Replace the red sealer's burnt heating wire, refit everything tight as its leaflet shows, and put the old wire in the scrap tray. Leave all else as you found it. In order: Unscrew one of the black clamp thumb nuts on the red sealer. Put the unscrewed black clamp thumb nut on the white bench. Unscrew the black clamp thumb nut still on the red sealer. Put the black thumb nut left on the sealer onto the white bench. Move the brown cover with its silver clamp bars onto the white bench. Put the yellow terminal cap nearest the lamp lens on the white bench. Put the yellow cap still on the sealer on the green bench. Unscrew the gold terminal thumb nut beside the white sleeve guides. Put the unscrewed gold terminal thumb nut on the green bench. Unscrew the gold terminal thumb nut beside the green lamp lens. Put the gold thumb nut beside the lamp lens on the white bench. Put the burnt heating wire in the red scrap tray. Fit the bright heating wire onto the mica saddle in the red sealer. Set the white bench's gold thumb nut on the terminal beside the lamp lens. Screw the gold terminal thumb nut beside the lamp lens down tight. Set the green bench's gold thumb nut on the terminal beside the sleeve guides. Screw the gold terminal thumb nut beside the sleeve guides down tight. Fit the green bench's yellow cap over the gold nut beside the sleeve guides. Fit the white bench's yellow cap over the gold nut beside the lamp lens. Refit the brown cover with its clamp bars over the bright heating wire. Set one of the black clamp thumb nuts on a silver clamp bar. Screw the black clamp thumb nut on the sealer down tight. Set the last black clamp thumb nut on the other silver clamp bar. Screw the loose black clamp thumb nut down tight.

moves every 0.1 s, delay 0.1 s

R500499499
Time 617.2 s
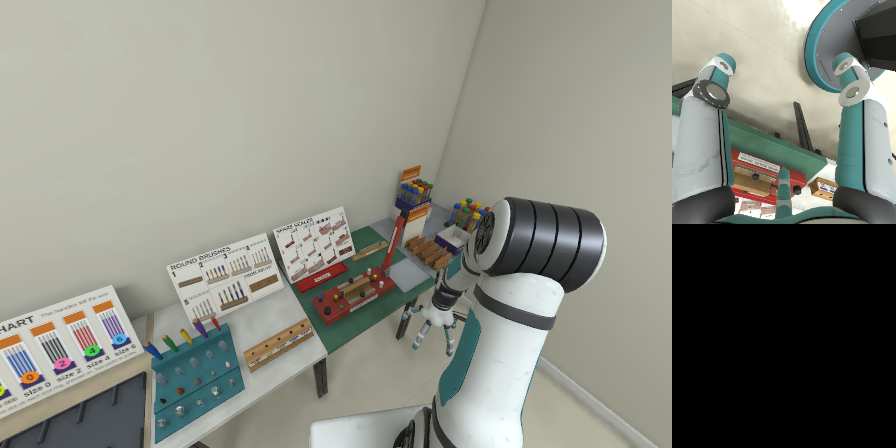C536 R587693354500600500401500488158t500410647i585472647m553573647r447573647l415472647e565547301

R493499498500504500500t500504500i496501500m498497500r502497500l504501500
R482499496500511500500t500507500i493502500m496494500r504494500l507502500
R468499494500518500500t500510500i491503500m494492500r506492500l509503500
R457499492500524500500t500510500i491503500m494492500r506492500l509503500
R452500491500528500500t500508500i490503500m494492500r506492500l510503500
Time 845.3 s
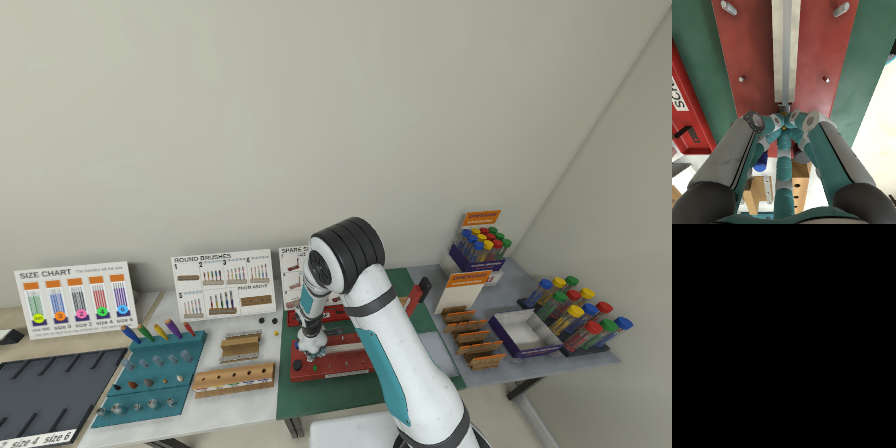C536 R484720346500600500421500438007t500488647i511496647m507509647r493509647l489496647e509564314

R501507499500554500500r501498499l502501499
R501508499500554500500m499499499
R501508499500554500500i496503498
R501508500500554500500m499499500
R501508500500553501500r502498499l503501499
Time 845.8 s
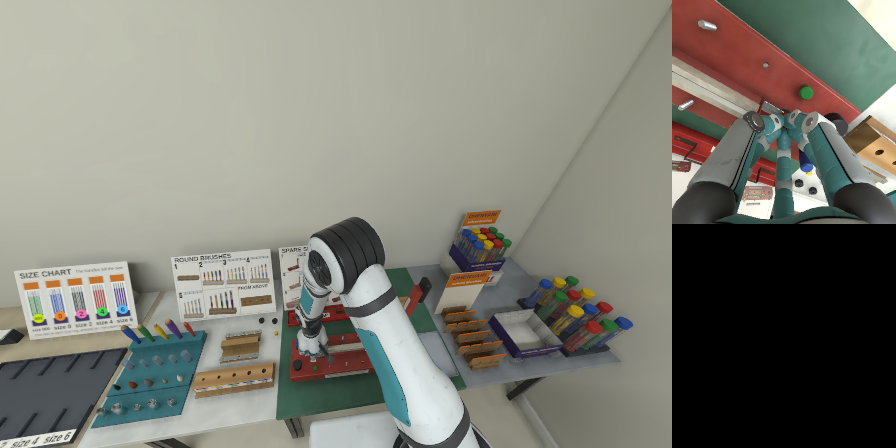C536 R484720346500600500405500532008t500488647i511496647m507509647r493509647l489496647e509564314

R501507499500552501500i496504498
R501507499500552500500l503502499
R501507499499552500500r501499499
R501507499499552500500i499502499r501499500
R501507499500551500500i500501500l504502499
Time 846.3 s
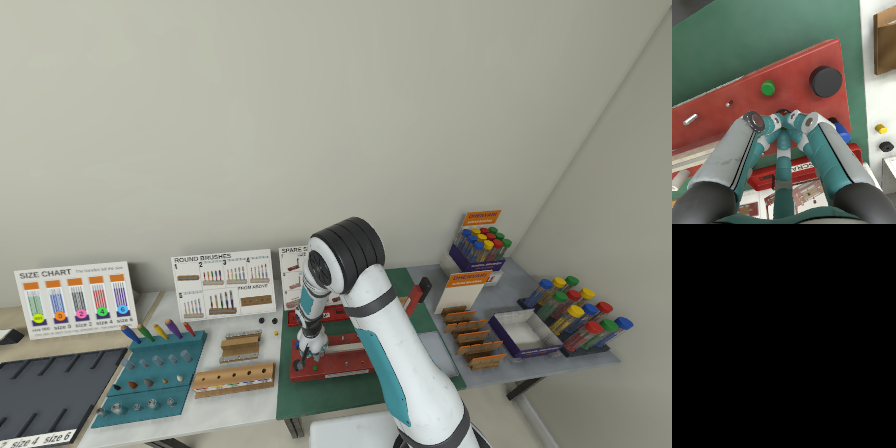C536 R484720346500600501473499596007t500488647i510496647m507509647r493509647l489496647e509564314

R501507499500551500500
R501507499500552501500
R501508499500552501500r501499499
R500508499500552500500l504502498
R500508499500551500500
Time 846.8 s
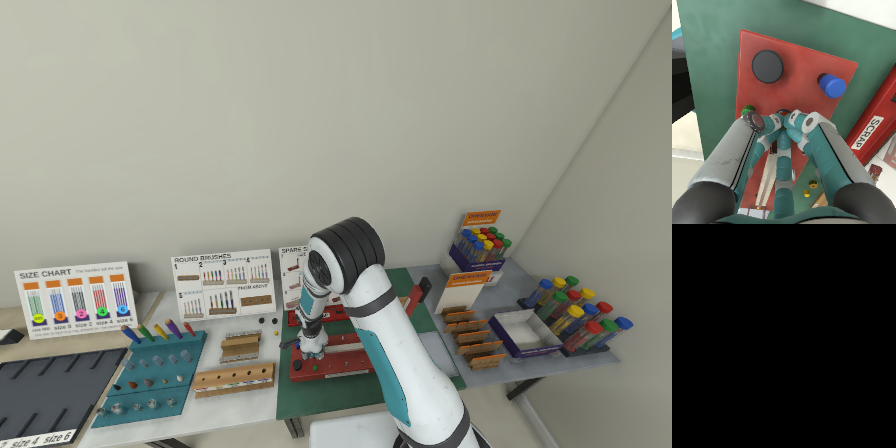C536 R484720346500600501562499578007t500488647i511496647m507509647r493509647l489497647e509564314

R501508499500552501500m499499499
R501508499500553501500
R501508499500554500500
R501507499500554500500l504501498
R501507499500551500500
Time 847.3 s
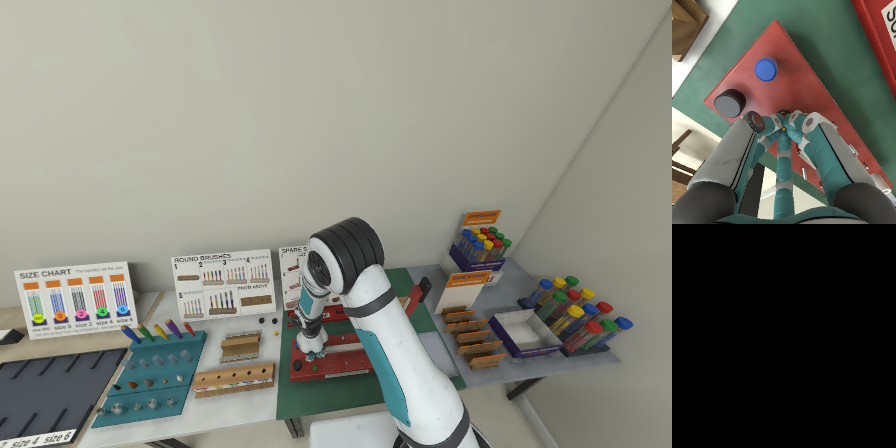C536 R484720346501600501600499494008t500488647i511497647m507510647r493510647l490497647e509564314

R501507499500534500500r501497499
R501507499500514500500m498498499l505501498
Ri499500499
Rm498497499r501496499
Ri498500499l504500498
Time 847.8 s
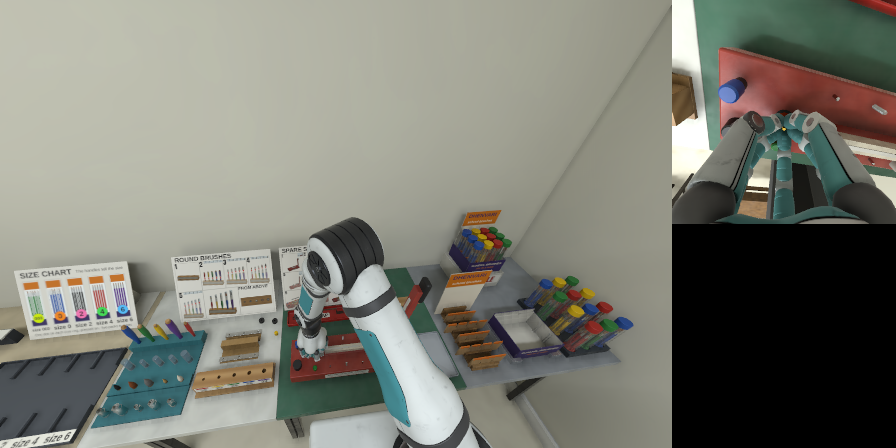C536 R484720346501600500584499446007t500488647i511496647m507509647r494510647l490497647e509564314

R501503500i499500500m497497499
R501498500500498501500r501496499
R501497500500480501500l501500499
R501497499500460500500m499499499r501498499
R501498499500449500500r500500499l500499500
R501499499500447501500l501500500
